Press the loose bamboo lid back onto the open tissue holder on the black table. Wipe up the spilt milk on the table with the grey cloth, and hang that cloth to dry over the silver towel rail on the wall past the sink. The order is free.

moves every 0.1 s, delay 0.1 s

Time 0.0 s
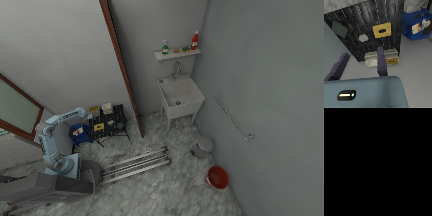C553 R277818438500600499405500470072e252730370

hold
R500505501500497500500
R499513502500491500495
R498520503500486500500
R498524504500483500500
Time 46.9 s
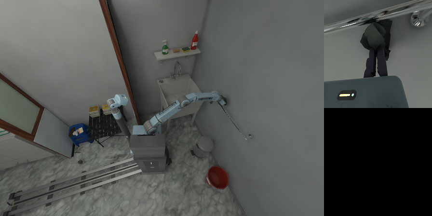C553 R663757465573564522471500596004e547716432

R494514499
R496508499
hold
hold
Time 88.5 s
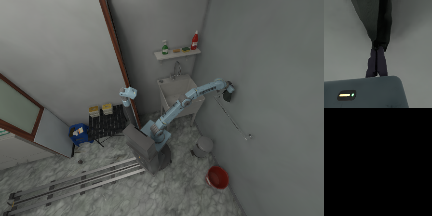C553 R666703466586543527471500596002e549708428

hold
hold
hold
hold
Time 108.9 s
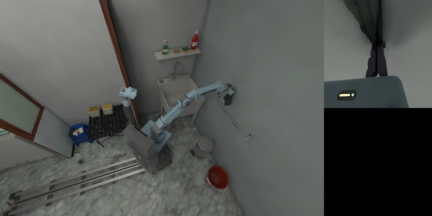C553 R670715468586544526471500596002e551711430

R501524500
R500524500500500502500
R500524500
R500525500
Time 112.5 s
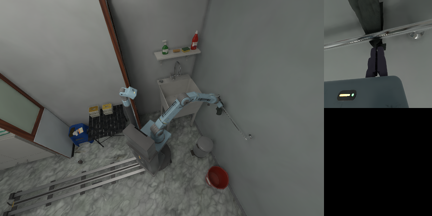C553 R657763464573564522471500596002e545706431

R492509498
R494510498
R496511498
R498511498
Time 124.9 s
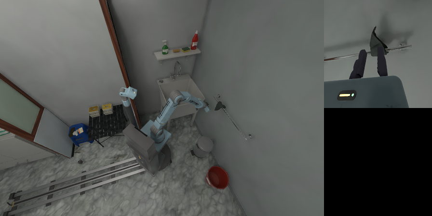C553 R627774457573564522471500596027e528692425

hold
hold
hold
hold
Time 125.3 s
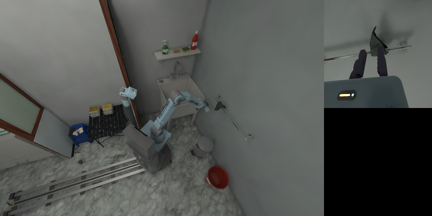C553 R627774457573564522471500596027e528692425

hold
hold
hold
hold
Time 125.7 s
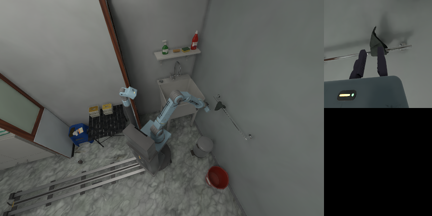C553 R627774457573564522471500596027e528692425

hold
hold
hold
hold
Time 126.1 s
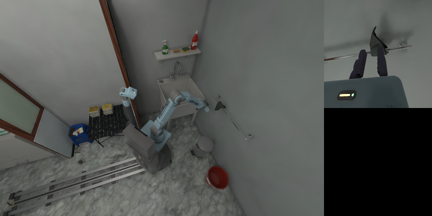C553 R627774457573564522471500596027e528692425

done
